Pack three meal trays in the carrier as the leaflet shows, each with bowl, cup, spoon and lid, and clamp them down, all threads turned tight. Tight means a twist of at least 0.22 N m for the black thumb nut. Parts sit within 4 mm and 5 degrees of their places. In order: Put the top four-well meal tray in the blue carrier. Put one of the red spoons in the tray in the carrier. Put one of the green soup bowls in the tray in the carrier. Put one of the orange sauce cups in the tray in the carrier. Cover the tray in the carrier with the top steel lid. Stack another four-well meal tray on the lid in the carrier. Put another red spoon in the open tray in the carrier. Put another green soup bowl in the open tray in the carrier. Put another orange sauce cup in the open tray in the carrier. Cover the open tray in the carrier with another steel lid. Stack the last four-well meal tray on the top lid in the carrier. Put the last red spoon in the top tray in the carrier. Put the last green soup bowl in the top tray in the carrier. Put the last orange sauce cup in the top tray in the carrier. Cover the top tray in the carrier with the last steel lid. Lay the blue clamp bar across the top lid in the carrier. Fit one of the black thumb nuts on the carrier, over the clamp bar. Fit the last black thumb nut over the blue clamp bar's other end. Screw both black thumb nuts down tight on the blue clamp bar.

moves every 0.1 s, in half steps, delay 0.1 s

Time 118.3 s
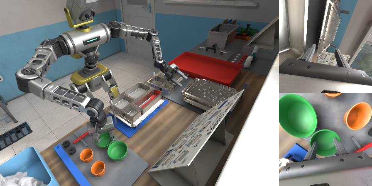C537 R442653362499600500405499470053e377573382 L556637454568538438528408475064e512591555

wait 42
R500488500
R500476500
R499458506
R494442515500502500500
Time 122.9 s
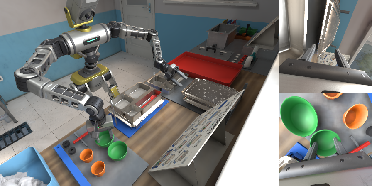C537 R442648363499600500405499470053e376571382 L557637454568538438528408475064e512591555

R484432534500504500500e466458498
R475432557500506500500
R473434571500508500500
R472438575500510500500
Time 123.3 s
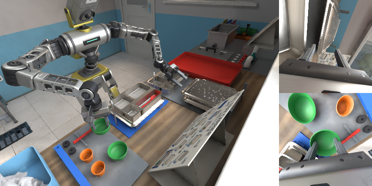C537 R437633374500600499403500474053e367563381 L556637454568538438528408475064e512591555

R478444580502510500500
R487446585502510500500
R501452587502510502500
R517458587502512502500
